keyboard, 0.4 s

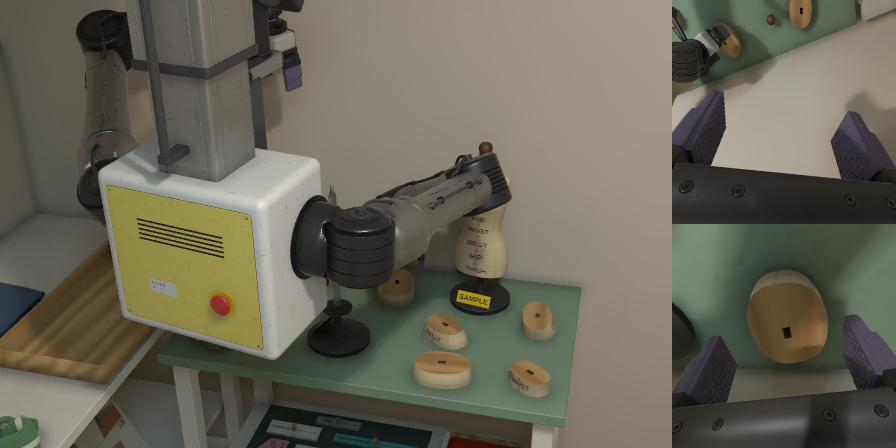R 96 1044 1765, 1 99 12, -100 0 7, 94. L -146 608 1837, 7 100 6, -64 0 77, 94. Base. Camera 1126, -2 46 89, 100 4 0

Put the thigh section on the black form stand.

R> a2 f20 w6 i1 q1
